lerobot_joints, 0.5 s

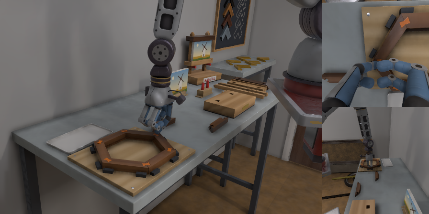R joints -2 49 123 1 8 -59, 625 12 866, 0 0 -100, 50 87 0, 0, tips 1 6 143, 18 11 108, -18 11 108, -18 -11 108. Torso joints 554. Base. Camera 527 836 1252, 11 -93 -35, -99 -13 5
{"j1.pos": -1.6, "j2.pos": 48.8, "j3.pos": 123.4, "j4.pos": 0.7, "j5.pos": 7.9, "j6.pos": -59.3, "grip.pos": 0, "thumb_x.pos": 0.7, "thumb_y.pos": 5.8, "thumb_z.pos": 143.0, "index_x.pos": 18.4, "index_y.pos": 11.2, "index_z.pos": 108.3, "middle_x.pos": -18.4, "middle_y.pos": 11.4, "middle_z.pos": 108.2, "ring_x.pos": -18.4, "ring_y.pos": -10.9, "ring_z.pos": 108.3, "t1.pos": 553.5, "forward.pos": 0.0, "left.pos": 0.0, "turn_left.pos": 0.0}

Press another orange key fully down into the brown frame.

{"j1.pos": -2.4, "j2.pos": 47.8, "j3.pos": 123.3, "j4.pos": 0.0, "j5.pos": 8.9, "j6.pos": -57.8, "grip.pos": 0, "thumb_x.pos": 0.4, "thumb_y.pos": -5.4, "thumb_z.pos": 149.5, "index_x.pos": 18.4, "index_y.pos": 11.6, "index_z.pos": 108.9, "middle_x.pos": -18.4, "middle_y.pos": 11.5, "middle_z.pos": 108.8, "ring_x.pos": -18.4, "ring_y.pos": -10.9, "ring_z.pos": 108.1, "t1.pos": 553.1, "forward.pos": 0.0, "left.pos": 0.0, "turn_left.pos": 0.0}
